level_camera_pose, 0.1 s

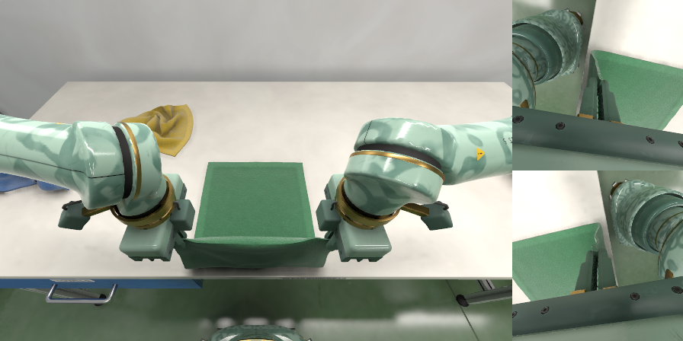R 132 367 133, 0 100 0, 1 0 -100, 4. L -134 367 135, 0 100 1, 1 -1 100, 4. Base. Head 0 52. Camera 1325, 0 79 62, 100 0 0
R533592283500600500501500400004 L466592284500600501501499600004 B500500500 E500500

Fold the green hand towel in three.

R533595283500600493501493400004 L466595284500600494501506600003 E499500
